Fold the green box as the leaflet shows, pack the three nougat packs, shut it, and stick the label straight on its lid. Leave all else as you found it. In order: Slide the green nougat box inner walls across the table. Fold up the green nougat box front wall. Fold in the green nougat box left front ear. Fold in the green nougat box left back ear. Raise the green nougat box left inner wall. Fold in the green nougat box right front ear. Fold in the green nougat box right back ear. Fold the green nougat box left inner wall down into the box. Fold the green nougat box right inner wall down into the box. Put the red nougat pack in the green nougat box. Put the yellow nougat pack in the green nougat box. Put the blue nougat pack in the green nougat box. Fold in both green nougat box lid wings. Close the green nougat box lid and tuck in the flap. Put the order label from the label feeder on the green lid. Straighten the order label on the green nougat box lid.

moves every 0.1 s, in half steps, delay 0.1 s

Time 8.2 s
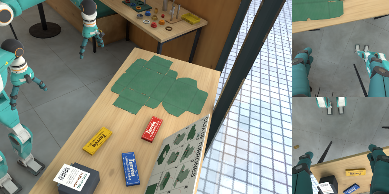C545 R396688426501600500554500584126t500425646i512574647m488574647e353644366 L446688517500600500446500416126t500575645i512426647m488426647e395629572

hold
R500510500501500502500e504514499 L500510500501500502500
R500528500503500503500e513544494 L500528500503500503500e507526497
R500548500503500503500e525572490 L502548499503500503500e512564498
R500556500e530584489 L502556499e511596501
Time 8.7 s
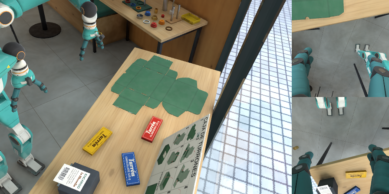C545 R396693426499600501554499584126t500425646i512574647m488574647e354648366 L445692517499600501446500416126t500575645i512426647m488426647e396631572

R501550502500500500500e528578490 L501552502e507604505
R500540500e526566494 L500542503e504594502
R500538500499500498500e523560497 L498540501e504586499
R500534500497500497500e522554498 L500534500e503578497
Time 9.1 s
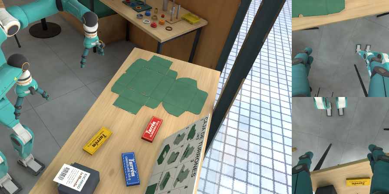C545 R396704426498600502554499584126t500425646i512574647m488574647e360665364 L446703517499600501445500416126t500575645i512426647m488426647e398651572

R500530500e520552499 L500532500499500498500e503572497
R500524500499500498500e520546499 L500526500e503568497
R500512500499500498500e517532502 L500512500499500498500e505554496
R502500499499500498500 L500500500499500498500
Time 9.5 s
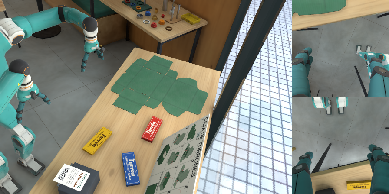C545 R396711426500600501554499584126t500425646i512574647m488574647e364677363 L446710517500600501445500416126t500575645i512426647m488426647e398668572

hold
hold
hold
R500502500
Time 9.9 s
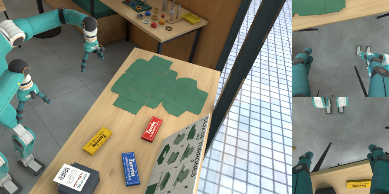C545 R396710426501600500554500584126t500425646i512574647m488574647e366678363 L446709517501600500445500416126t500575645i512426647m488426647e398671571

hold
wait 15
L499502493497500500500
L499502483493500501500
L499504473488500502500
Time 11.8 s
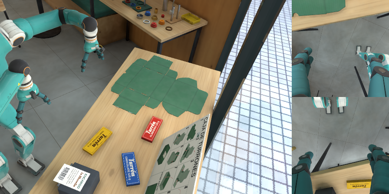C545 R396710426500600500554500584126t500425646i512574647m488574647e365678363 L446709516500600500445500416126t500575645i512426647m488426647e399671571

L498504463483500501500
L497504451477502503500
L494504438473502504500e505508496
L492500429468500505500e505506496
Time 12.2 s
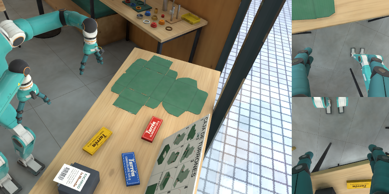C545 R396710426500600500554500584126t500425646i512574647m488574647e365678363 L445710508499599487445489417126t500575645i512426647m488426647e400673571

L489494419462498507500
L489488409459498510500
L485480402456498512500e514522486
L482468394450496514500e513518487
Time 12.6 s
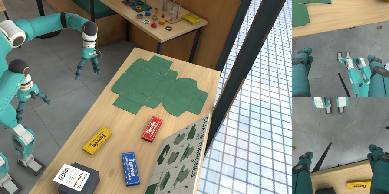C545 R396710426500600500554500584126t500425646i512574647m488574647e365678363 L442709490493592462447465423126t500575645i512426647m488426647e402676569

L479456391445494518500e511520488
L478446389444492522500e515526483
L479432391443490528500e520528477
L482418394442488534500e520526477
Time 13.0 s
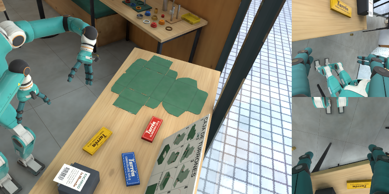C545 R396710426500600500554500584126t500425646i512574647m488574647e366678363 L438699466485570431458432440126t500575645i512426647m488426647e405679565

L487410400440486538500e521524475
L490400408441486542500e523526471
L499396419444484548500e523526468
L509392426444484555500e525522467
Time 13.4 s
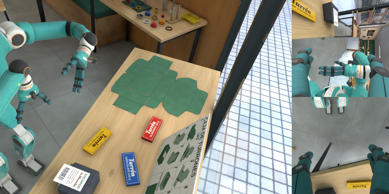C545 R396710426500600500554500584126t500425646i512574647m488574647e365679363 L435680444479530407485405472126t500575645i512426647m488426647e410684560

L520398435448484560500e528520462
L532404444455482565500e528520462
L541418449460482568500e529516459
L548434451464482573500e529512456
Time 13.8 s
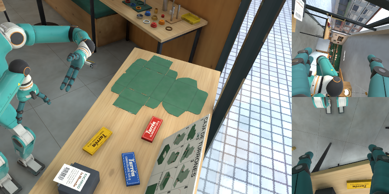C545 R396710426500600500554500584126t500425646i512574647m488574647e366678363 L439657430488487402529405509126t500575645i512426647m488426647e416687552

L554454452472484577500
L556476452480484578500
L554498449487484577500
L549520446493484577500e530496451
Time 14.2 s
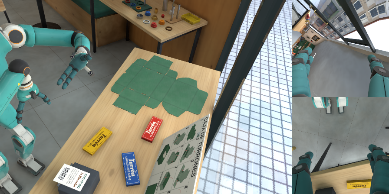C545 R396710426500600500554500584126t500425646i512574647m488574647e365678363 L451646420514467407571438533126t500575645i512426647m488426647e423689542

L540540445500486577500e529496446
L529560443510486574500e528490449
L513576446519486572500e527484450
L498588450524486568500e525478449
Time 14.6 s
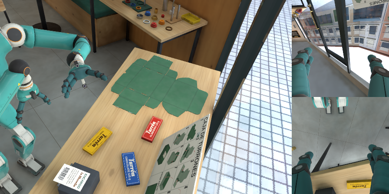C545 R396710426500600500554500584126t500425646i512574647m488574647e366678363 L460655408540483410589484543126t500575645i512426647m488426647e429688531

L490594462530486563500
L492592481537484555500
L501576502542482546500
L508562519543482540500e518440478
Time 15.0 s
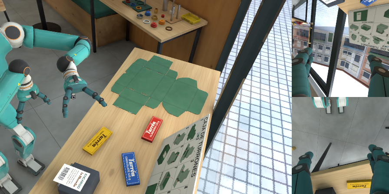C545 R396710426500600500554500584126t500425646i512574647m488574647e365678363 L460675401550523416583515553126t500575645i512426647m488426647e434683521

L508548532542484536500e514434486
L503540542541486531500e510440490
L495534545539486530500e507448489
L492528547537486530500e505452491
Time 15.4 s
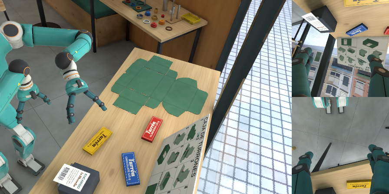C545 R396710426500600500554500584126t500425646i512574647m488574647e365678363 L461688408548559436571517568126t500575645i512426647m488426647e437670518

L488518548534488526500e503454495
L485512551533490525500e502458496
L480506549530492522500e501464494
L481504546528492521500e499466496
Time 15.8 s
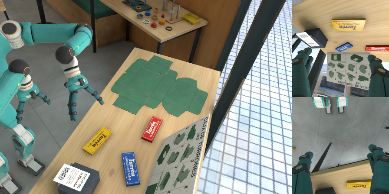C545 R396710426500600500554500584126t500425646i512574647m488574647e365678363 L458693420539582458561511578126t500575645i512426647m488426647e438661516

L483498542523494520500e499470498
L482496538521496517500e499476498
L484498534518496513500e499480498
L487492528516496510500e497476497
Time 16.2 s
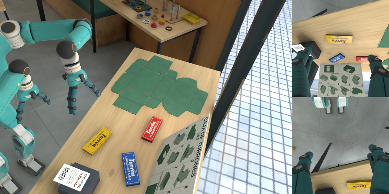C545 R396710426500600500554500584126t500425646i512574647m488574647e366679363 L453693430528593476556504582126t500575645i512426647m488426647e437655516

L488494523512496508500
L491496515508498507500
L495498509505500506500
L498498504503500503500
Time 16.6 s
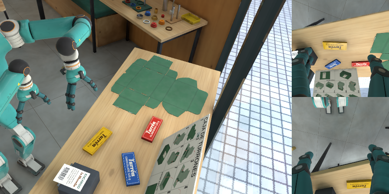C545 R396710426500600500554500584126t500425646i512574647m488574647e365678363 L451692435523596485554500584126t500575645i512426647m488426647e437651516

hold
hold
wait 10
B500501500
B500504501
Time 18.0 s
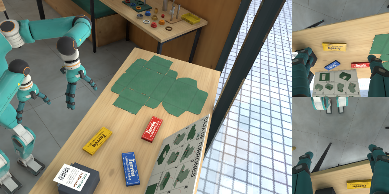C545 R396710426500600500554500584126t500425646i512574647m488574647e365678363 L450691436522597486554500584126t500575645i512426647m488426647e437651516

B500506502
B500509502
B500512503
B500514503
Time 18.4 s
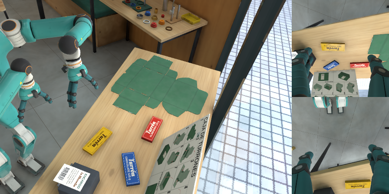C545 R397710429500600500553499585126t500425646i512574647m488574647e367678366 L452691438522597486554500584126t500575645i512426647m488426647e438651519

B500516504
B500519505
B500521505
B500523506
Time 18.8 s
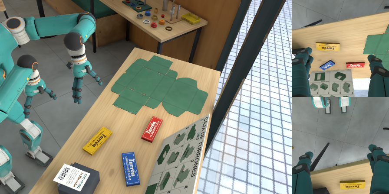C545 R401710435501600500552499585126t500425646i512574647m488574647e372678372 L456691446522597486553500585126t500575645i512426647m488426647e441651526

B500525506
B500527507
B500529507
B500531508
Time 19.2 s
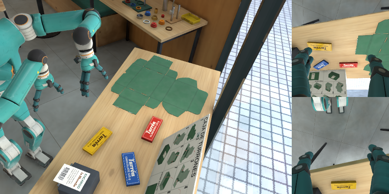C545 R408710446500600500551499586126t500425646i512574647m488574647e379678382 L462691457522597487551500586126t500575645i512426647m488426647e446651538

B501533508
B501534508
B500535509
B500536509
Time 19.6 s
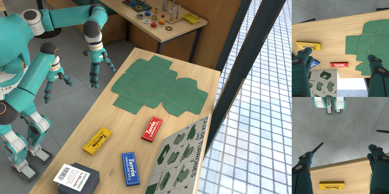C545 R416710460500600500549500587126t500425646i512574647m488574647e389678396 L470691473523597487549500587126t500575645i512426647m488426647e451651553

B500538509
B500539509
B500539510
B500539510
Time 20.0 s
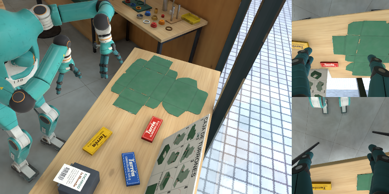C545 R424710477500600500546500589126t500425646i512574647m488574647e399678412 L478691491523597488547500588126t500575645i512426647m488426647e457651570

B500540510
B500540510
B500540510
B500540510
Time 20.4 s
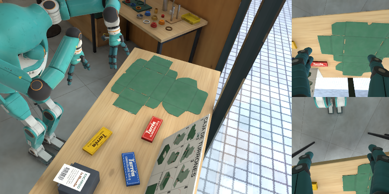C545 R433710495500600500543500590126t500425646i512574647m488574647e410678429 L486691511523597488544500590126t500575645i512426647m488426647e463651589

B500540510
B500540510
B500539510
B500538510
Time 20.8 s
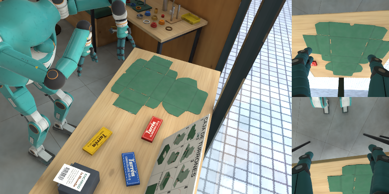C545 R441710514500600500541500591126t500425646i512574647m488574647e420678447 L494691531524597489541500591126t500575645i512426647m488426647e469651608

B500537509
B500536509
B500535508
B500534508
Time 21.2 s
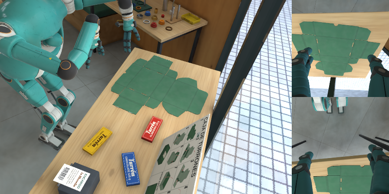C545 R448710531500600500538500592126t500425646i512574647m488574647e429678464 L500691550524597490539500592126t500575645i512426647m488426647e473651627

B500532508
B500530508
B500528507
B500526506
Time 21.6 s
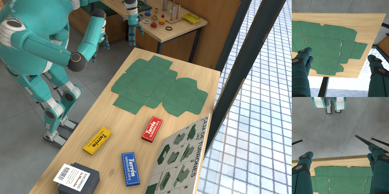C545 R454710546500600500536500593126t500425646i512574647m488574647e436678478 L506691566524597490536500593126t500575645i512426647m488426647e476651642

B500524506
B500522506
B500520505
B500518504
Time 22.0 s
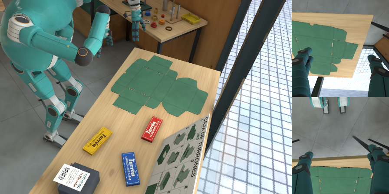C545 R458710558500600500534500594126t500425646i512574647m488574647e442678490 L509692579524597491535500594126t500575645i512426647m488426647e479651654

B500515504
B500513503
B500510502
B500507502
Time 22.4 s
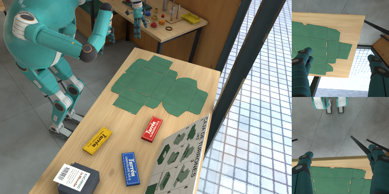C545 R461710565500600500533500594126t500425646i512574647m488574647e445678497 L512691587524597491534500594126t500575645i512426647m488426647e480651662

B500505502
L499500498
hold
hold
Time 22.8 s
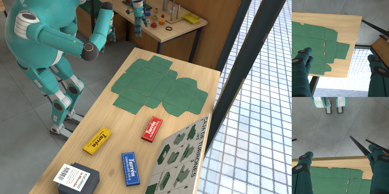C545 R462710568500600500533500595126t500425646i512574647m488574647e446678499 L512691590524597491533500594126t500575645i512426647m488426647e480651665

R525506464501502494500t500501500i500499500m500499500e495472458 L522512485496500498500t500498500i500502500m500502500
R553510429500504487500t500510500i500490500m500490500e484442420 L543524473495502497500t500490500i500510500m500510500
R566512413500504484500t500505502i500497501m500497501e475436412 L552532466493502495500t500488500i500512500m500512500
R565512415500504484500t500513504i500491503m500491503e471460426 L551528464492502493500t500489500i500511500m500511500
